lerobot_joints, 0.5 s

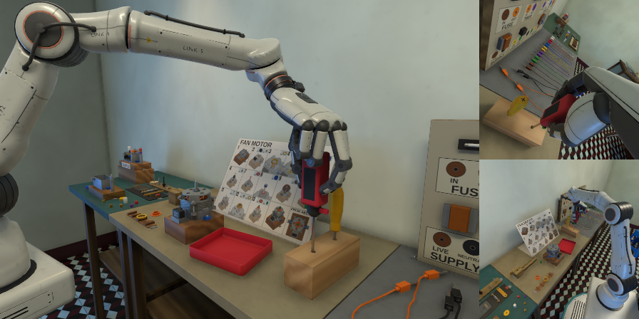R joints 44 25 76 -60 78 50, 463 -551 223, -4 -2 -100, -26 -96 3, 35, tips 20 38 176, 34 94 178, 10 95 178, -15 62 79, -32 60 72. Torso joints 399. Base. Camera -80 -742 366, 81 56 -17, 57 -82 -1
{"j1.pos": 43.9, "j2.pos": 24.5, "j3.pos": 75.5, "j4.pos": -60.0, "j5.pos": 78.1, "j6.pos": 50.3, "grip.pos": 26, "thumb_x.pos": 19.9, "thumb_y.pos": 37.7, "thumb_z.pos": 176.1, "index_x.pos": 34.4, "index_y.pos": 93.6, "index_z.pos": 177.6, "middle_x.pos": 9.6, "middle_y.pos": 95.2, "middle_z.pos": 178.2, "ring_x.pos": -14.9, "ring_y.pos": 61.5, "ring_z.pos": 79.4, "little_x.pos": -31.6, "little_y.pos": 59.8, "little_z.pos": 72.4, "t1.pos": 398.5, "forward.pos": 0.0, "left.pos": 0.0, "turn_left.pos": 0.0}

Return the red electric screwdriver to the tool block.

{"j1.pos": 43.8, "j2.pos": 25.0, "j3.pos": 78.2, "j4.pos": -59.9, "j5.pos": 75.0, "j6.pos": 53.7, "grip.pos": 15, "thumb_x.pos": 22.7, "thumb_y.pos": 77.3, "thumb_z.pos": 162.3, "index_x.pos": 31.4, "index_y.pos": 74.7, "index_z.pos": 171.5, "middle_x.pos": 7.8, "middle_y.pos": 74.7, "middle_z.pos": 170.1, "ring_x.pos": -15.1, "ring_y.pos": 61.7, "ring_z.pos": 79.1, "little_x.pos": -30.8, "little_y.pos": 59.7, "little_z.pos": 72.5, "t1.pos": 398.6, "forward.pos": -0.1, "left.pos": -0.2, "turn_left.pos": 0.0}
